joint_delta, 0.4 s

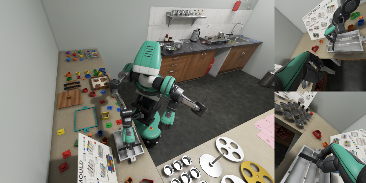R joints 113 -5 -85 50 79 -54 13, 681 184 67, 9 6 -99, 70 70 11, 0, tips 14 40 124, 24 51 126, 6 54 125, -10 43 56, -22 41 51. L joints 74 75 -21 123 77 -96 37, 501 311 161, -1 0 -100, -100 1 1, 11, tips 15 -34 124, 24 -60 126, 6 -60 126, -10 -40 66, -21 -39 60. Torso joints 101. Base. Camera 1026 372 854, -69 -35 -64, -51 86 7

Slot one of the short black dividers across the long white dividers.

R492502501503500503502501t503517493i498492497m499493497r499500501l501500501 L500500500500500500500500t500500500i500499500m500500500l500500500 B500500500
